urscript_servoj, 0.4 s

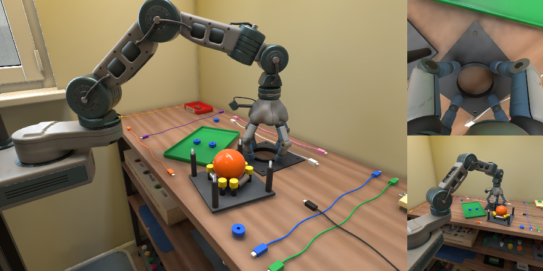R joints 25 9 41 76 0 63 -31, 597 -341 21, 0 0 -100, 100 -7 0, 83, tips 0 -51 157, 51 0 157, 0 51 157, -51 0 157. Torso joints 572. Base. Camera 95 -787 345, 50 78 -38, 83 -55 -3
servoj([0.4435, 0.1639, 0.7159, 1.3178, 0.0045, 1.1076, -0.5407])
rq_move(123)
set_thumb([0.000, -0.051, 0.157])
set_index([0.051, 0.000, 0.157])
set_middle([0.000, 0.051, 0.157])
set_ring([-0.051, 0.000, 0.157])
set_torso([0.572])
set_base([0.000, 0.000, 0.0000])

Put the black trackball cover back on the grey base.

servoj([0.4491, 0.1556, 0.6641, 1.2538, 0.0067, 1.2234, -0.5400])
rq_move(147)
set_thumb([0.000, -0.044, 0.157])
set_index([0.040, 0.000, 0.155])
set_middle([0.000, 0.039, 0.155])
set_ring([-0.039, 0.000, 0.156])
